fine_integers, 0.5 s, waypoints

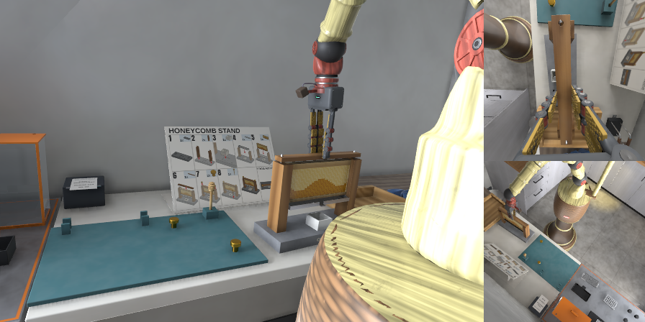R 474 -438 1107, -2 -7 -100, 96 -29 1, 31. Base. Camera 23 361 1272, 67 -70 -24, -71 -70 7
47447,-43839,110673,24803,18429,-875,3106,0,0,0

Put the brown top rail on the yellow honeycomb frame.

47479,-43861,109941,24789,18416,-868,4423,-5,-1,0
